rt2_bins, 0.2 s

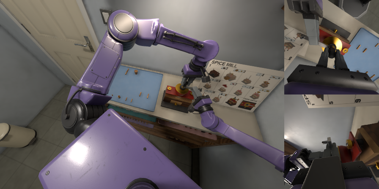R 573 13 179, 67 74 0, 0 1 -100, 7. L 548 75 216, 0 0 -100, -64 77 0, 24. Base. Head 40 58. Camera 103 43 662, 41 34 -85, 64 -77 0

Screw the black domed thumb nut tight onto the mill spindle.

0 128 128 128 128 128 128 255 127 128 128 127 127 36 255 128 128 128 128 128
